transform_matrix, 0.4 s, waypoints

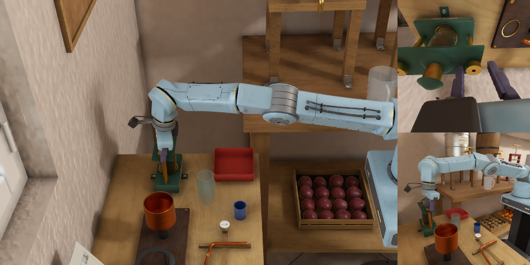R 814 -57 168, 16 1 -99, -21 98 -2, 40. Camera 544 1181 1224, 10 -78 -62, -100 -7 -6
matrix: -0.964 -0.214 0.160 0.814 -0.214 0.977 0.015 -0.057 -0.160 -0.020 -0.987 0.168; gripper: 0.040

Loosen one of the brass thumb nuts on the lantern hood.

matrix: -0.860 -0.475 0.186 0.816 -0.476 0.878 0.038 -0.052 -0.181 -0.056 -0.982 0.168; gripper: 0.015
